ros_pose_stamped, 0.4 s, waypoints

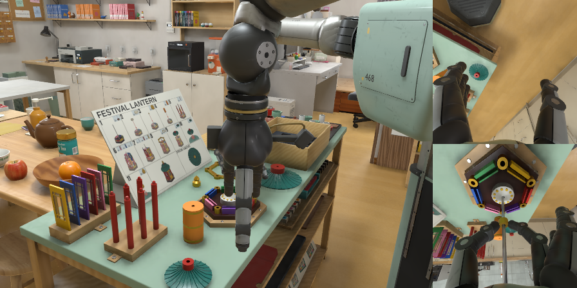R 434 -167 924, 27 41 -87, -83 55 0, 13, tips 0 -18 144, 23 90 139, 0 13 146, -23 90 139. L 506 240 1037, -1 1 -100, 23 97 0, 126, tips 0 76 145, 23 -74 147, 0 -74 147, -23 -74 147. Base. Camera 628 698 1310, -16 -93 -33, -99 17 1
right_pose: {position: {x: 0.4340, y: -0.1670, z: 0.9241}, orientation: {x: -0.457, y: 0.852, z: 0.122, w: 0.224}}
right_gripper: {position: 0.0133}
right_thumb: {thumb_x: 0.0000, thumb_y: -0.0184, thumb_z: 0.1443}
right_index: {index_x: 0.0230, index_y: 0.0897, index_z: 0.1388}
right_middle: {middle_x: 0.0000, middle_y: 0.0126, middle_z: 0.1465}
right_ring: {ring_x: -0.0230, ring_y: 0.0898, ring_z: 0.1391}
left_pose: {position: {x: 0.5062, y: 0.2395, z: 1.0369}, orientation: {x: -0.116, y: -0.993, z: -0.003, w: 0.003}}
left_gripper: {position: 0.1261}
left_thumb: {thumb_x: 0.0000, thumb_y: 0.0757, thumb_z: 0.1449}
left_index: {index_x: 0.0230, index_y: -0.0741, index_z: 0.1465}
left_middle: {middle_x: 0.0000, middle_y: -0.0741, middle_z: 0.1465}
left_ring: {ring_x: -0.0230, ring_y: -0.0741, ring_z: 0.1465}
base: {forward: 0.0000, left: 0.0000, turn_left: 0.000}

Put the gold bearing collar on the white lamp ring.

right_pose: {position: {x: 0.4340, y: -0.1677, z: 0.8683}, orientation: {x: -0.456, y: 0.852, z: 0.123, w: 0.225}}
right_gripper: {position: 0.0000}
right_thumb: {thumb_x: 0.0000, thumb_y: -0.0144, thumb_z: 0.1433}
right_index: {index_x: 0.0230, index_y: 0.0893, index_z: 0.1387}
right_middle: {middle_x: 0.0000, middle_y: 0.0073, middle_z: 0.1445}
right_ring: {ring_x: -0.0230, ring_y: 0.0897, ring_z: 0.1391}
left_pose: {position: {x: 0.5063, y: 0.2393, z: 1.0369}, orientation: {x: -0.116, y: -0.993, z: -0.002, w: 0.003}}
base: {forward: -0.0001, left: 0.0000, turn_left: 0.000}
